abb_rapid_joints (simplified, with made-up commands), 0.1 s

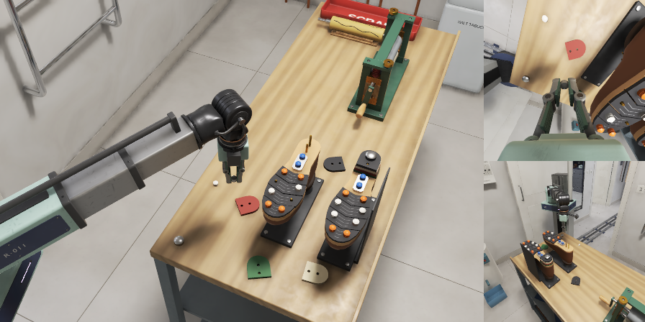R joints -39 99 122 122 0 -99 116, 593 436 172, 0 0 -100, 98 21 0, 14. Torso joints 623. Base. Camera 740 -410 1210, -10 65 -75, 99 13 -1
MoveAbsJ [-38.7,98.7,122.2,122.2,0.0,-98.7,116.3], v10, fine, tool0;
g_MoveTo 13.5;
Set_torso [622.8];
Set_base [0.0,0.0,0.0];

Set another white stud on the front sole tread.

MoveAbsJ [-34.0,101.7,146.0,146.0,-0.3,-101.7,111.5], v1000, fine, tool0;
g_MoveTo 0.0;
Set_base [-0.1,0.1,0.0];
